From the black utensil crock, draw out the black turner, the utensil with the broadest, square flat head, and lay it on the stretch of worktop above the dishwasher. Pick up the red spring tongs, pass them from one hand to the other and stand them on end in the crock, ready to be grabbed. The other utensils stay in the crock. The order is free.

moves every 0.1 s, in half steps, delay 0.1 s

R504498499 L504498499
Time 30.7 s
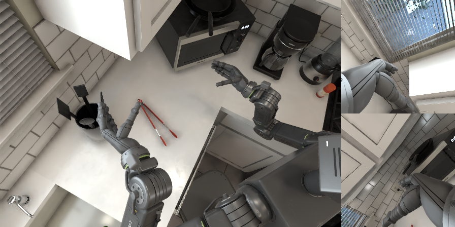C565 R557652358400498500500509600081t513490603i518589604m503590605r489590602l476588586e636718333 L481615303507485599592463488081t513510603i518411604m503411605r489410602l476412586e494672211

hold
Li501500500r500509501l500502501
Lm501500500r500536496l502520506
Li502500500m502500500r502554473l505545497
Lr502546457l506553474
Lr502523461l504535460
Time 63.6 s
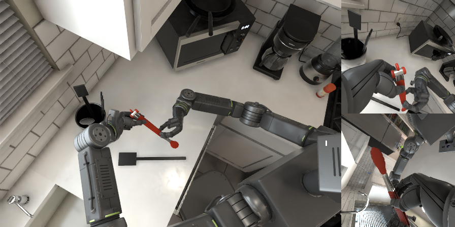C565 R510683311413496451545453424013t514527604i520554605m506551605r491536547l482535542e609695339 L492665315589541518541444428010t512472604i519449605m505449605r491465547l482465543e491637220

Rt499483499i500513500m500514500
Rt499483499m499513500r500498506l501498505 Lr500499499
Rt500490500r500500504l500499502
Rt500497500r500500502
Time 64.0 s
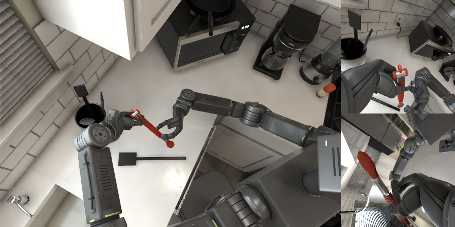C565 R510683311413496451545453424042t513511604i520566605m506565605r491534552l482533547e609695339 L492666315589542518541444428010t511472604i519450605m505449605r491464547l482465543e491637220

Rt500501501r500500502l500500501
hold
hold
Rr500500502l501500501 Lt504482493
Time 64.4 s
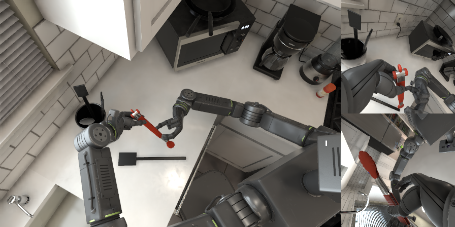C565 R510683311413496451545453424042t513512605i520567605m505566605r491534554l481533548e609695339 L492665315589542518541444428010t511472604i519450605m505449605r491464547l482465543e491637220

Rl501500501
R509498502l501500501
R519498507l500500501
R537498514l500500501e530504525
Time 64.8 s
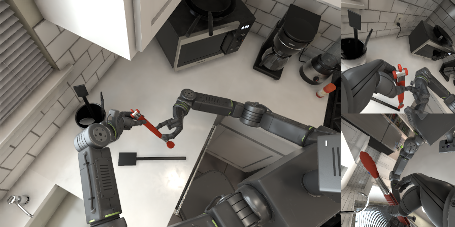C565 R510683312413496451545453424042t513512605i520567605m505566605r491534555l482533549e610695339 L492666315589542518541444428010t512472604i519450605m505449605r491464547l482465543e491637220

R558500523l500500501 L506498498
R579500532
R595502534e579540524
R605500533e587546515 L498492499499498502500
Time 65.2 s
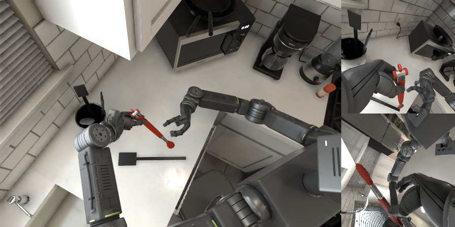C565 R519684316413496451544453424042t513512605i520567605m505566605r491534555l482533550e617697343 L492666315589542518541444428010t512472604i519450605m505449605r491464547l482465543e491637220

R609500528e593544513 L485484498497494505500
R612500523e598534516 L466470497494486510500
R614500516e597536506 L443452497488476518500
R615500511e593542491 L425432500484468525500
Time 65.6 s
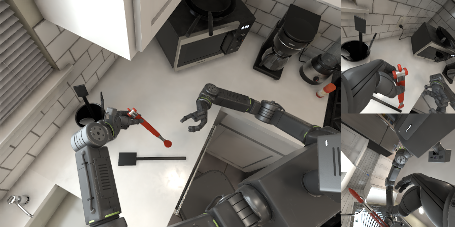C565 R537684320413497451544453424042t513512605i520567605m505566605r491534555l482533550e633704347 L488663315587545521546444431010t512472604i519450605m505449605r491464547l482465543e492635220

R616500507e590544479 L413416501478464531500
R615500503 L410408506474462534500
R616500499 L411406510470460535500
R613500497 L414410520468458536500
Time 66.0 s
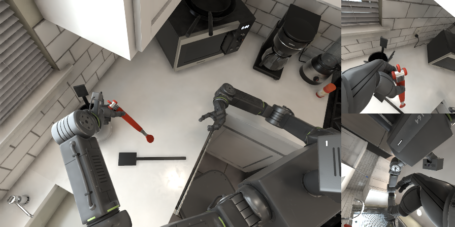C565 R557684322413497451544453424042t513512605i520567605m505566605r491534555l482533550e654712344 L471649316570564531570446453010t512472604i519450605m505449605r491464547l482465543e497619227

R607500495 L414420532471456537500
R590500496e580500490 L412432543473454539500
R569500495e560496493 L415446553479456537500
R545498496e539494497 L427460552484460533500e519484607
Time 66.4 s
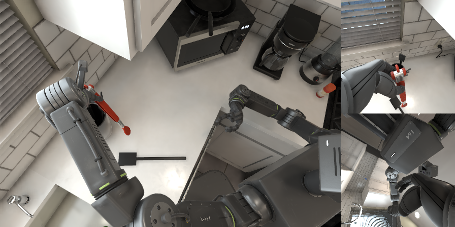C565 R573684321413497451544453424042t513512605i520567605m505566605r491534555l482533550e668712342 L456638322547581534588457480010t512472604i519450605m505449605r491464547l482465543e503608244

L445474542489470526500
L466484528493480519500
L483492513497488511500
hold
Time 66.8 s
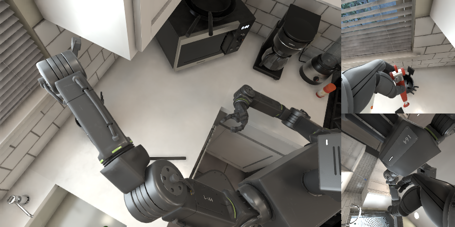C565 R575684321413496451545453424042t513512605i520567605m505566605r491534555l482533550e671712342 L447636328533588535594467495010t512472604i519450605m505449605r491464547l482465543e505607255

hold
R504500499
hold
hold
L497498497503504497500
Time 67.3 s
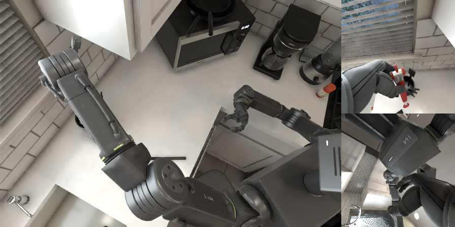C565 R575684321413496451545453424042t513512605i520567605m505566605r491534555l482533550e671712342 L447635329531588536595468496010t512472604i519449605m505449605r491464547l482465543e505607255

L490500493509508493500
L472500489513512488500
L457500487519514486500
L452496499515504496500
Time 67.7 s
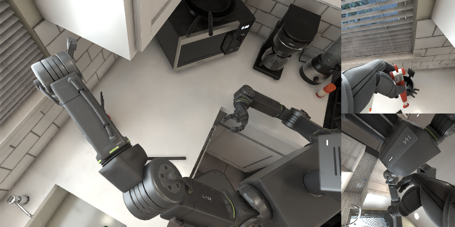C565 R575684321413496451545453424042t513512605i520567605m505566605r491534555l482533550e671712342 L444635328537585538593465490010t512472604i519449605m505449605r491464547l482465543e502612257

L454490513508490506500
R504498499 L470484525499478517500
L485484529491472521500t503483494i499509497
L494488531488470524500
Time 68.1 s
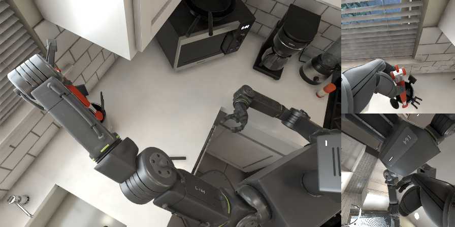C565 R575684321413496451545453424042t513512605i520567605m505566605r491534555l482533550e671712342 L436634330532584543594468493010t512472604i519449605m505449605r491464547l482465543e502615265

L495496528486468523500e517504537
L494510524486466523500e508508529
L493526521487466520500e501510518
L494546514490468517500e497506503
